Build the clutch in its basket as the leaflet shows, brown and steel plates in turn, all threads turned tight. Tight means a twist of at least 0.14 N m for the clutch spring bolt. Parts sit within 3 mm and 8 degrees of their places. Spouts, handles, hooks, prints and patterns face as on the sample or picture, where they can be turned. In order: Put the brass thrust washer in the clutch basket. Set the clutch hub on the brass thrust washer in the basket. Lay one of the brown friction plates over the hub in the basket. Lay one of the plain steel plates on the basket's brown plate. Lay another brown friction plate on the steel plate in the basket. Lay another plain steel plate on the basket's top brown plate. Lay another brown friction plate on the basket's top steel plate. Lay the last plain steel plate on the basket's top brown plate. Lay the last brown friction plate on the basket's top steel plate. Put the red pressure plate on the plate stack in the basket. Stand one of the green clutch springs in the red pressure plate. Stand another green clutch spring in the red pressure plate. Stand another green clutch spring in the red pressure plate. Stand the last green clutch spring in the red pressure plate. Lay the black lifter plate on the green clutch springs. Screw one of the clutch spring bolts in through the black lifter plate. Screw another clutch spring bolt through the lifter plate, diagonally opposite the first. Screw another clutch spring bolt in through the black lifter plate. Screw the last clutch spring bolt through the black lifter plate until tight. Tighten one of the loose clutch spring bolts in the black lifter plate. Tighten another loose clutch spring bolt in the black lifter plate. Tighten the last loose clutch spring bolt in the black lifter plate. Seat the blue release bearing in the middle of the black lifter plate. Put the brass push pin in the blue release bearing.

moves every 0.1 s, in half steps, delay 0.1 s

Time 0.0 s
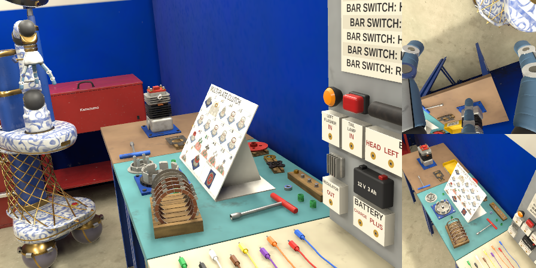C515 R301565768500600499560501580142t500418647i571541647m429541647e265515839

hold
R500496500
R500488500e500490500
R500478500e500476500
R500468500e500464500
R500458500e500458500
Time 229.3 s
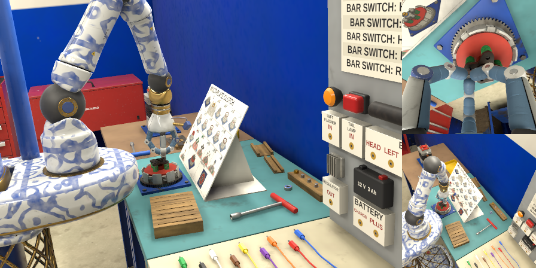C515 R459609601492599509422499437005t500489631i509506630m491505631e448477558

R500504500
hold
hold
R500502500
R500500500e505502494
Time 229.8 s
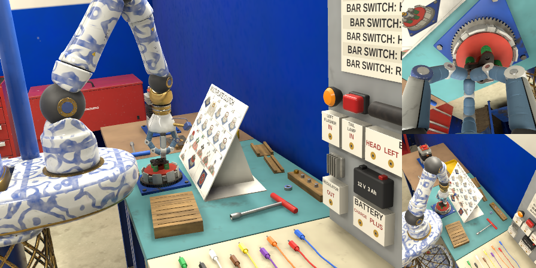C515 R459609600491599509422499437005t500489631i509506630m491505631e449478557

R500494500e503500491
R500490500e501496489
R500486500e498494488
R500486500e500496487
R500490500e501498489
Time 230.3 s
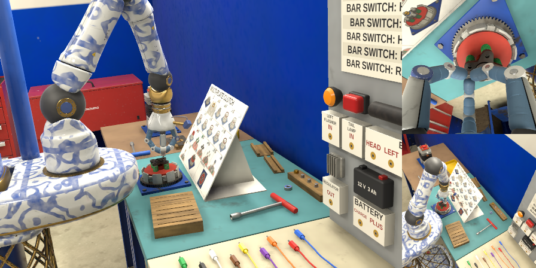C515 R459608600492599509422499437005t500489632i508506630m491505631e449477555

R500494500e503500491
Ri492495494m508496494
hold
hold
R500502500496500501500
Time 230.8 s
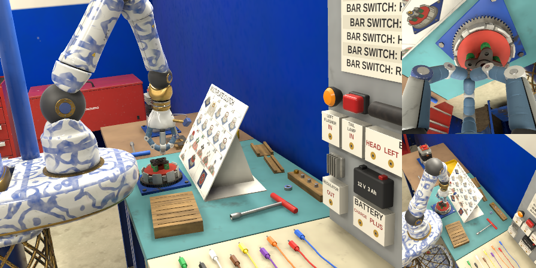C515 R459606600492599509422499437005t500489632i509506630m491505631e449477553

R500504500492500500500
R500508500487500500500
R500510500484500501500
R501510502484500501500
R501508502485500500500
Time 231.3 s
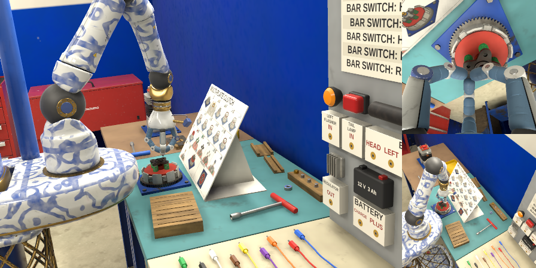C515 R459608600491600501422493437005t500489632i509506630m491505631e450478557

R502506501492500500500
R504504501496500501500
R498502501
R491502498
R494502495
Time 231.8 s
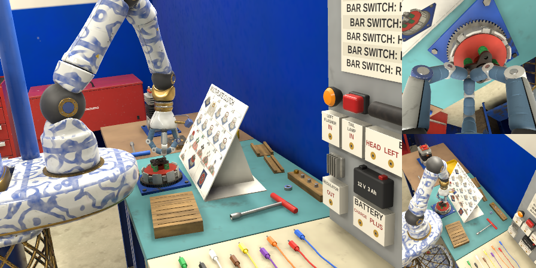C515 R460609600490599494422488438005t500489632i509506630m491505631e450481561

R505500494
R504500501
R500500506
R495500504
R496500495
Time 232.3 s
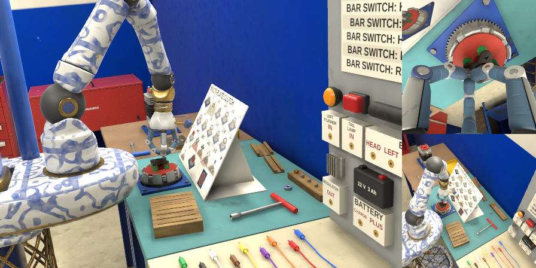C515 R460610600490599494422488438005t500488632i509505630m491505631e451481561

R498502494
R502502499
R503502503
hold
hold
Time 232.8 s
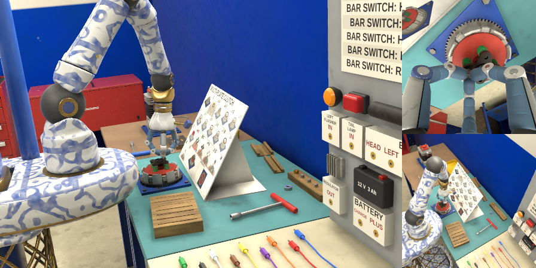C515 R459610600490599494422488438005t500489632i509506631m492505631e451481561

R500502500
hold
R500504500
R500504500t500504497i494496495m506497496
Rt500501499i498499499m502499499
Rt500499500i501500500m499500500
Rt500498500i501501500m499501500
Rt500498500i502501500m498501500
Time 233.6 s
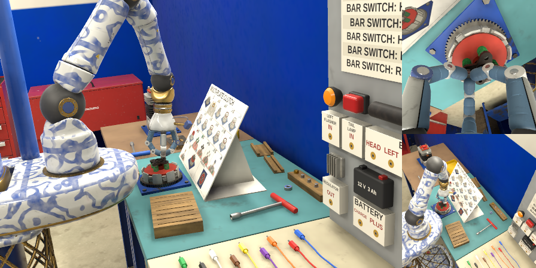C515 R459610600490599494422489438006t500488631i509506630m491506631e451481561

Rt500498500
Rm498501500
R500500500501502498500
R499498498504506493500
R499498498505510488500
